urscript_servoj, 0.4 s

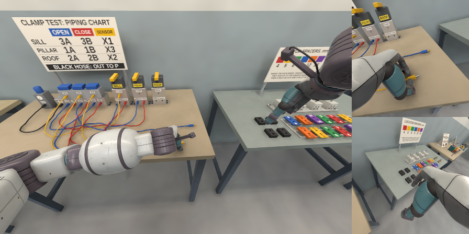R joints 126 83 -81 139 68 -104 114, 540 -393 258, 14 17 -98, 50 -86 -7, 60, tips 22 3 153, 21 113 154, 9 54 92. L joints 87 35 -80 125 23 -84 102, 633 -54 5, 9 -33 -94, -98 -18 -3, 5, tips 24 -40 133, 26 -76 135, 9 -54 93. Torso joints 421. Base. Head -4 40. Camera 226 -6 533, 76 -5 -64, -7 -100 0
servoj([2.2055, 1.4502, -1.4073, 2.4187, 1.1944, -1.8195, 1.9821]) # right
rq_move(126) # right
set_thumb([0.022, 0.003, 0.153]) # right
set_index([0.021, 0.113, 0.154]) # right
set_middle([0.009, 0.054, 0.092]) # right
servoj([1.5222, 0.6038, -1.3911, 2.1735, 0.4071, -1.4672, 1.7822]) # left
rq_move(245) # left
set_thumb([0.024, -0.040, 0.133]) # left
set_index([0.026, -0.076, 0.135]) # left
set_middle([0.009, -0.054, 0.093]) # left
set_torso([0.421])
set_base([0.000, 0.000, 0.0000])
set_head([-0.0704, 0.6987])

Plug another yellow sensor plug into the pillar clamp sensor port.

servoj([2.2058, 1.4489, -1.4072, 2.4181, 1.1947, -1.8203, 1.9825]) # right
rq_move(125) # right
set_thumb([0.021, 0.003, 0.153]) # right
servoj([1.5192, 0.6036, -1.3910, 2.1708, 0.4115, -1.4659, 1.7841]) # left
rq_move(255) # left
set_thumb([0.024, -0.044, 0.134]) # left
set_index([0.027, -0.069, 0.135]) # left
set_middle([0.009, -0.055, 0.092]) # left
set_base([0.000, 0.000, -0.0002])
